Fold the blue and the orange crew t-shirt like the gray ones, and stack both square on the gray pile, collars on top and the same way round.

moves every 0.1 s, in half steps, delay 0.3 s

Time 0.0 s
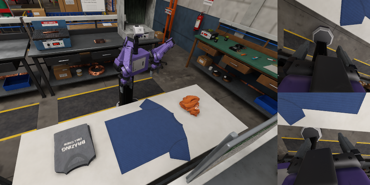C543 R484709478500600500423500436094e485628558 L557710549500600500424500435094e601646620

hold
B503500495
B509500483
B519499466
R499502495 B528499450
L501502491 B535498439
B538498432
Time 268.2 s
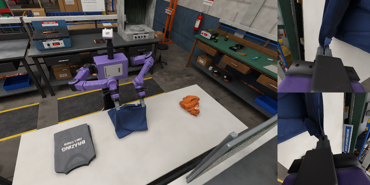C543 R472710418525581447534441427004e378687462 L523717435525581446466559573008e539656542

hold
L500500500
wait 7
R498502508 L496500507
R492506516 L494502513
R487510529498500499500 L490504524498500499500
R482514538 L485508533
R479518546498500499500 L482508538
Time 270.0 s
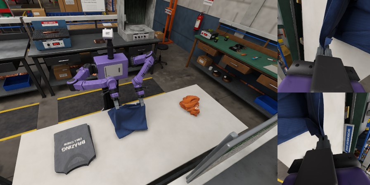C543 R469712424526580446533440427004e373687463 L520719440525580446466560573008e540654545

R478518548497500501500 L482508541498500499500
R481518542498500499500 L484508535
R485514533 L488506528
R489510522 L491504518
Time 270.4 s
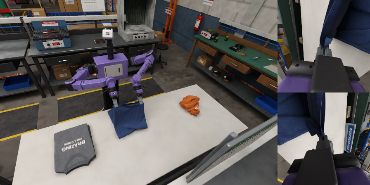C543 R466715430526579445533439428004e369689463 L518720446526579445466561572008e541653548

hold
hold
hold
hold
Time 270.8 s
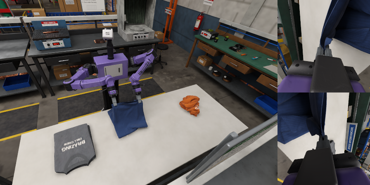C543 R463718436526579444533438428004e366689464 L516721451526579444467561572008e542652550

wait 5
R498506508 L498508508
R492516516 L492516516
R488528528 L487530529
R483540536502500501500 L483538539
R480546544 L482546545502500501500
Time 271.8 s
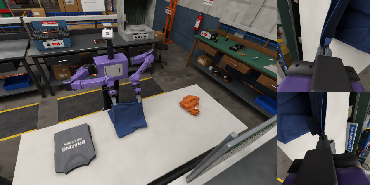C543 R463718437526579444533439428004e366689464 L516721451526579445467561572008e542652550

R479550546e484522504 L481548547
R479554546503500502500 L478550548
R479554546 L478550548502500501500
R477554545 L479552546503500502500
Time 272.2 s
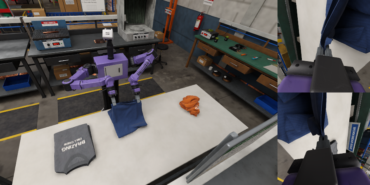C543 R460723441526579445533439428004e363690464 L513726456526579445467561572008e543652551

R479554546502500501500 L479552546e511520497
R480554544502500501500 L480552544e519530495
R480554544 L480552544502500501500e525540494
R481554542503500502500 L481552542e527544491
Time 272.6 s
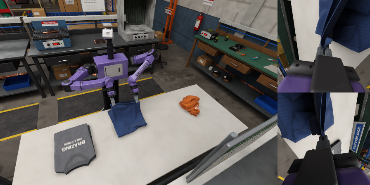C543 R457731448525580446534440427004e361694465 L510734463525580445466560572008e544653551

R480556544 L481552542503500502500e525546490
R480556544503500502500 L481550540e525550490
R480556541 L481550540e527558491
R480558541 L482552541502500501500e527564491
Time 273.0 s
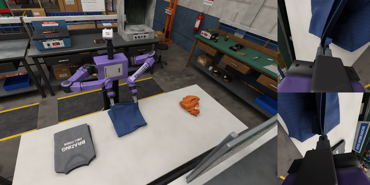C543 R454740455525581446534441427004e359697466 L507742470525581446466559573008e547658550

R482558541503500502500 L483552539502500501500e527568491
R482558541 L483552539e524568491
R483556539 L483552536503500502500e520566491
R484550535 L486546531e516556493
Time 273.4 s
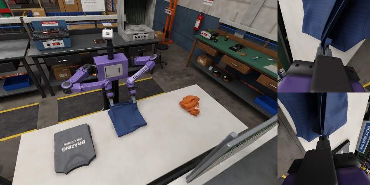C543 R451748461524581447534442426004e357700466 L504750476524581447466558574008e551666549

R488540528502500501500 L487536525e510544495
R491526518 Le507528497
hold
L498504503
